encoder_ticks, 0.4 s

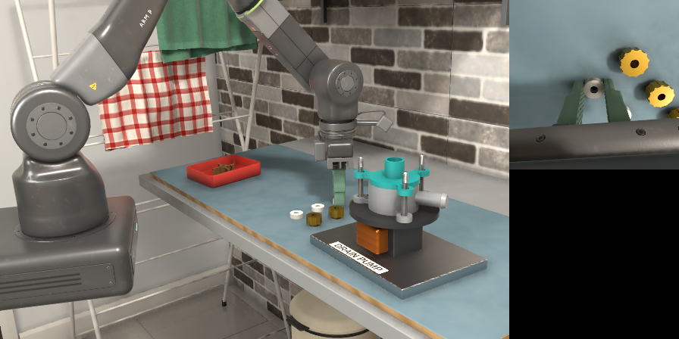R joints -14 49 89 0 42 27, 561 53 26, 0 0 -100, -23 -97 0, 23. Torso joints 433. Camera 257 -953 408, 13 95 -29, 99 -16 -6
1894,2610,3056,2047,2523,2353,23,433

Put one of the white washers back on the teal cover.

1897,2611,3055,2048,2523,2350,0,433
